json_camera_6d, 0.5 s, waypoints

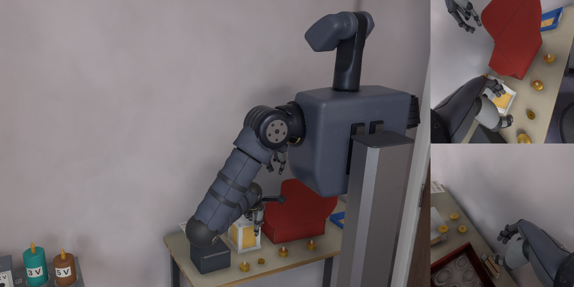R 255 113 1765, -1 95 32, -72 -23 66, 29, tips 15 25 125, 24 69 126, 6 69 125, -10 40 66, -21 39 60. L 157 315 1557, 1 94 33, -19 33 -93, 49, tips 15 -14 124, 23 -79 125, 6 -79 125, -10 -41 66, -21 -39 60. Camera 1721, 0 -95 -33
{"right": {"position": [0.255, 0.113, 1.765], "rotation": [-0.698, 0.229, -0.678, -0.716, -0.230, 0.659], "gripper": 0.029, "thumb": [0.015, 0.025, 0.125], "index": [0.024, 0.069, 0.126], "middle": [0.006, 0.069, 0.125], "ring": [-0.010, 0.040, 0.066], "little": [-0.021, 0.039, 0.060]}, "left": {"position": [0.157, 0.315, 1.557], "rotation": [0.981, 0.056, -0.183, -0.192, 0.325, -0.926], "gripper": 0.049, "thumb": [0.015, -0.014, 0.124], "index": [0.023, -0.079, 0.125], "middle": [0.006, -0.079, 0.125], "ring": [-0.010, -0.041, 0.066], "little": [-0.021, -0.039, 0.060]}}

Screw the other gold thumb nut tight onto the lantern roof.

{"right": {"position": [0.256, 0.113, 1.765], "rotation": [-0.698, 0.229, -0.678, -0.716, -0.230, 0.659], "gripper": 0.029, "thumb": [0.015, 0.025, 0.125], "index": [0.024, 0.069, 0.126], "middle": [0.006, 0.069, 0.125], "ring": [-0.010, 0.040, 0.066], "little": [-0.021, 0.039, 0.060]}, "left": {"position": [0.177, 0.401, 1.559], "rotation": [0.982, -0.059, 0.178, 0.187, 0.320, -0.929], "gripper": 0.049, "thumb": [0.016, -0.015, 0.124], "index": [0.023, -0.079, 0.125], "middle": [0.006, -0.079, 0.125], "ring": [-0.010, -0.040, 0.066], "little": [-0.021, -0.039, 0.059]}}
